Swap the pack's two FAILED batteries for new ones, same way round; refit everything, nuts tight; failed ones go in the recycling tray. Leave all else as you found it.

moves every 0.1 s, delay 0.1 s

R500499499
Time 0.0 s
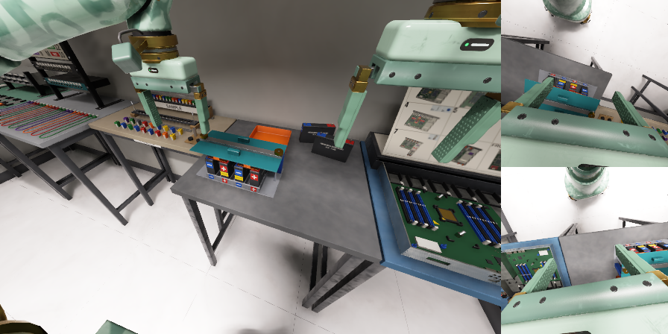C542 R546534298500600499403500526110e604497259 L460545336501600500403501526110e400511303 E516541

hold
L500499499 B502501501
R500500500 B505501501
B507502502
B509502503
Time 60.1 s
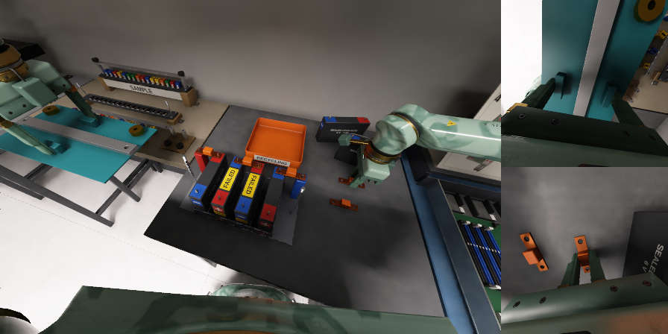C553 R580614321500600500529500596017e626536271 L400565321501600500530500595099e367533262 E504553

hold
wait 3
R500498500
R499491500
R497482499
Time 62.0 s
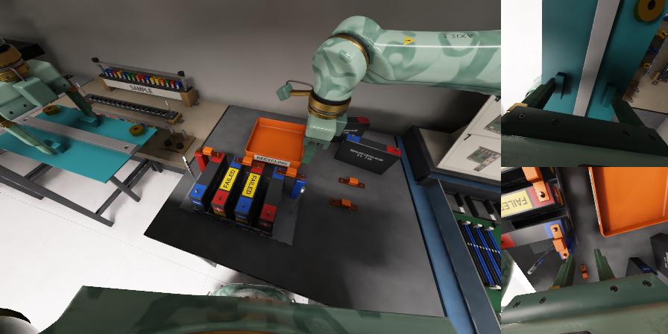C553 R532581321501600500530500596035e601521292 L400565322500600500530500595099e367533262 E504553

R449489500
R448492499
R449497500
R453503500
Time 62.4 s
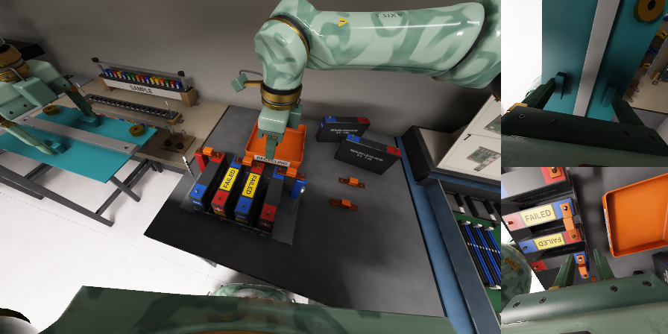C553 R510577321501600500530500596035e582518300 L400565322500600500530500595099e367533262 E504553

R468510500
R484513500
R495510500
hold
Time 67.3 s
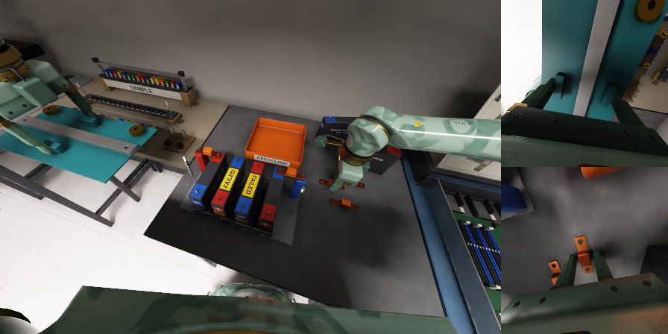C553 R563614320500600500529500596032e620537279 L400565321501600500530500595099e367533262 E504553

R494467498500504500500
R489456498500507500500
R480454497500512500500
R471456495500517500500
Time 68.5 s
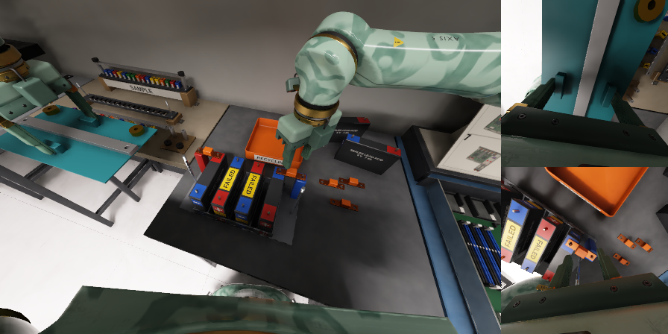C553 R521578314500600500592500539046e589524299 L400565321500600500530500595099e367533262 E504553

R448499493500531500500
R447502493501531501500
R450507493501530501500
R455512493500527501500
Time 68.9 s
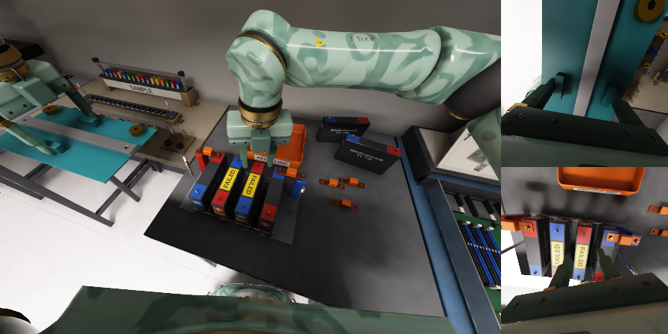C553 R501578311501600500600499500046e573526304 L400565321500600500530500595099e367533262 E504553

R469516495500519501500
R485517498501510501500
R496510499
R500503499500501500500
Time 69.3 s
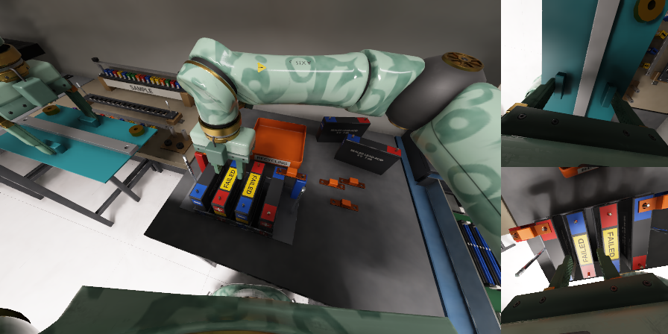C553 R487585309500600500596500471046e560532305 L400565321501600500530500595099e367533262 E504553

R500500500500500500500
hold
R501501500
R501505499
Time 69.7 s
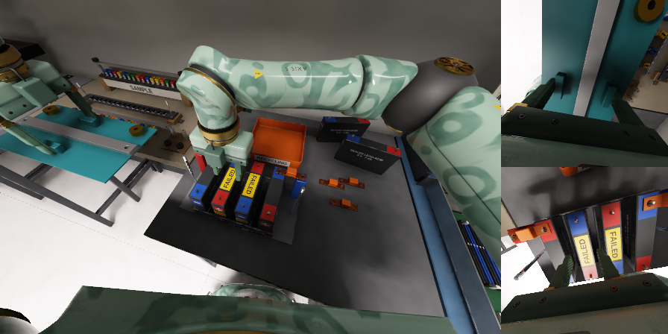C553 R486586309500600500596500470046e559532305 L400565321501600500530500595099e367533262 E504553

R501511499
R500517500499500500500
R500520500
R501518499
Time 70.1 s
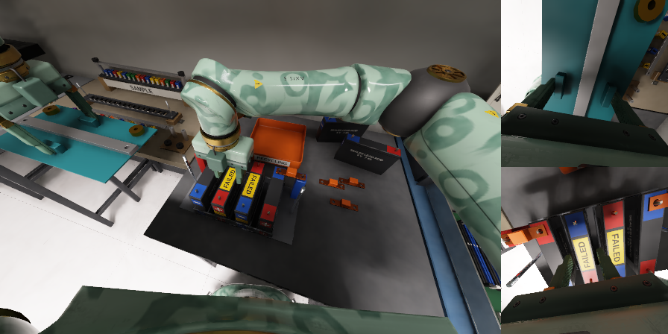C553 R487590309500600499596500470046e559535306 L400565321501600500530500595099e367533262 E504553

R501514499
R500508499
hold
hold
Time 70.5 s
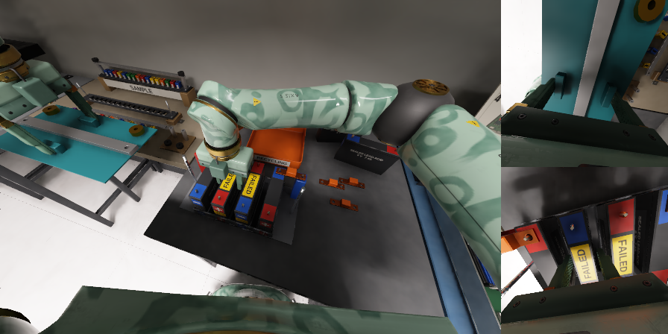C553 R486597309500600499596500470046e559539306 L400565321501600500530500595099e367533262 E504553

R501499500501500500460
R501499500501500500460
R501499499500500500466
hold
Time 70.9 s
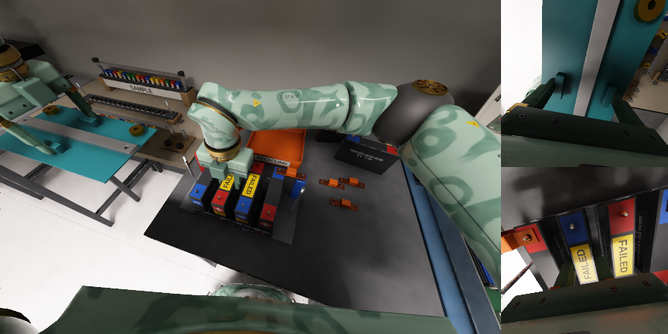C553 R487597309500600500596500470033e559539306 L400565321501600500530500595099e367533262 E504553

R500498499
R500491499
R500481499
R500464500
R501449500
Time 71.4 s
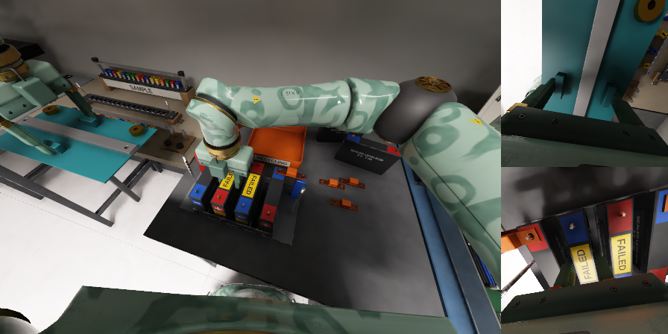C553 R487594309500600499596499470034e559537305 L400565321501600500530500595099e367533261 E504553

R505446506
R510451514
R518461526
R523472535501499500500
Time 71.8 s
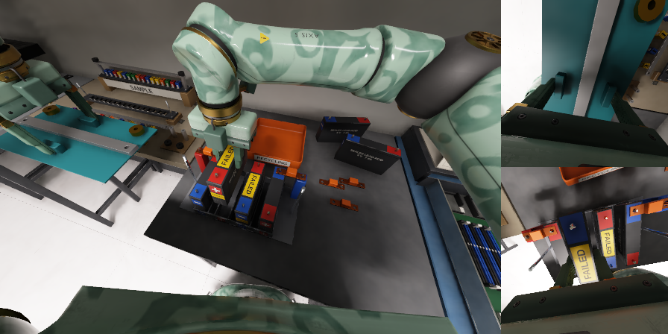C553 R489574313500600499596499470034e561524305 L400565321501600500530500595099e367533262 E504553

R526480540
R527486541
R528490542500499501500
R528493543
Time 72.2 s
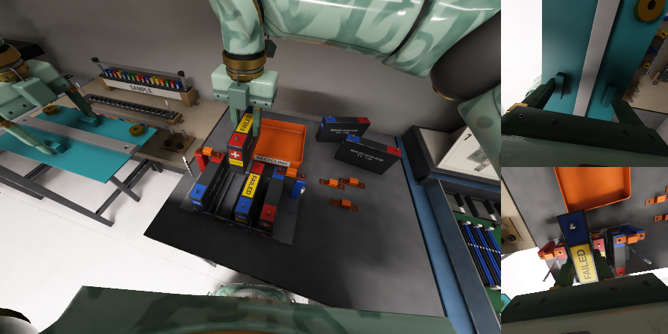C553 R499567329500600499596499472034e566518303 L400565321501600500530500595099e367533262 E504553

R528496543
R527500542
R526506540501499500500
R525513538
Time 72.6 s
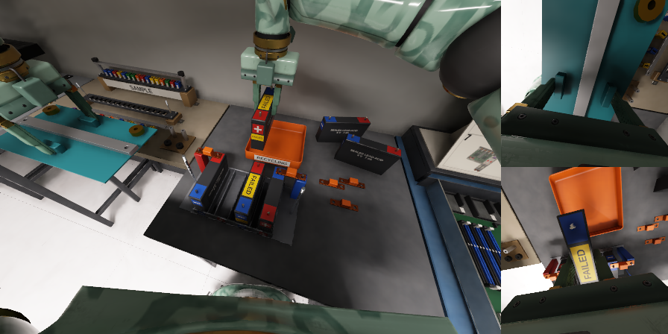C553 R511567348500600498596500473034e567518303 L400565321501600500530500595099e367533261 E504553

R521523532
R516530523501500499500
R508526512
R503518504
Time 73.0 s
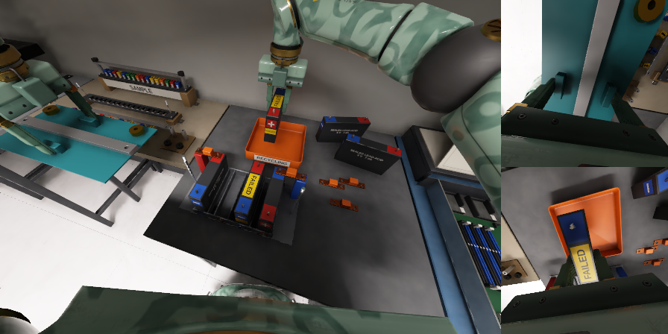C553 R520577362500600499596500474034e563524304 L400565321500600500530500595099e367533261 E504553

R500507499
hold
R500496498
hold
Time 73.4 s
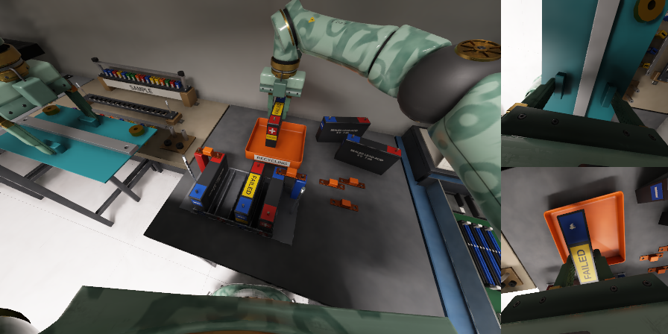C553 R520583364500600499596500474034e563528305 L400565321501600500530500595099e367533261 E504553

hold
hold
R499495497
R499494497
hold
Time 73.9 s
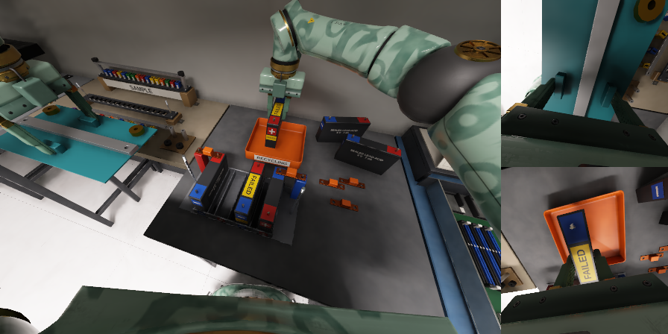C553 R520583363500600499597500474034e563528305 L400565321501600500530500595099e367533261 E504553

hold
hold
R501503497
R502512497
R502519498
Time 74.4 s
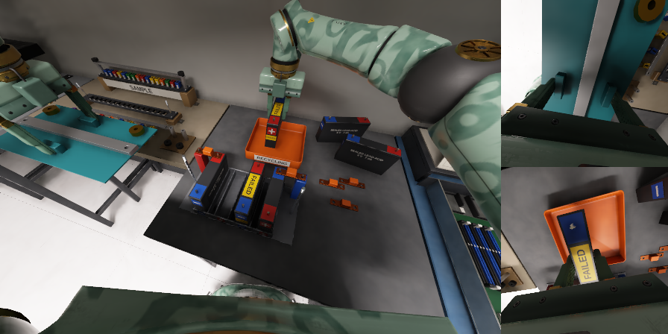C553 R520585363500600499597500474034e564530305 L400565321501600500530500595099e367533262 E504553

R502521499
R501518498
R500514498
R500505498
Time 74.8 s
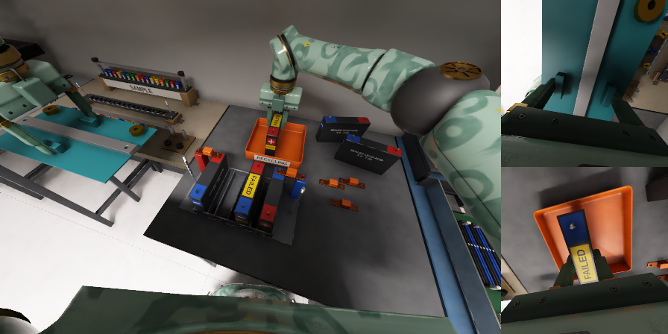C553 R521594363500600499596500474034e564534305 L400565321501600500530500595099e367533261 E504553

R500499498
hold
hold
R500500499500500500512
hold
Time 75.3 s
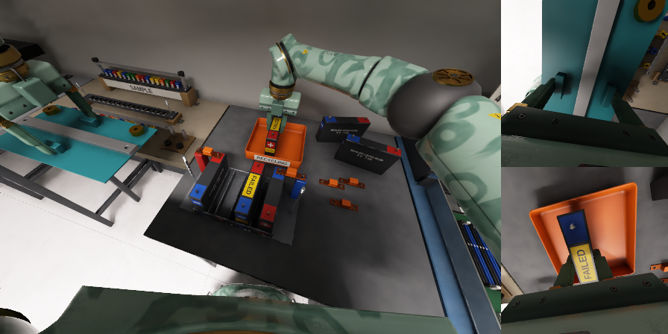C553 R521597363500600499597500474034e564536305 L400565321501600500530500595099e367533262 E504553

hold
hold
hold
hold
R501494499
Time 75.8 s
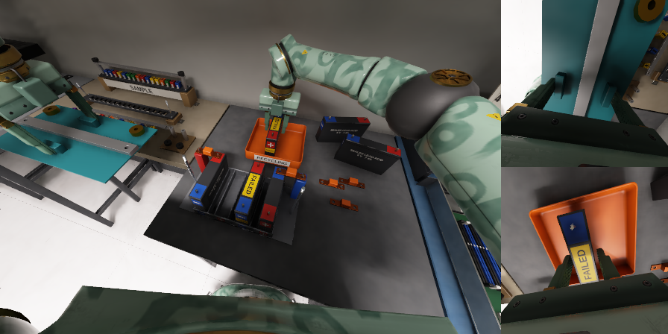C553 R521597363500600499597500474046e564536306 L400565321501600500530500595099e367533262 E504553

R501486499
R503474499500498500500
R506461499500494500500
R516457501501486500500
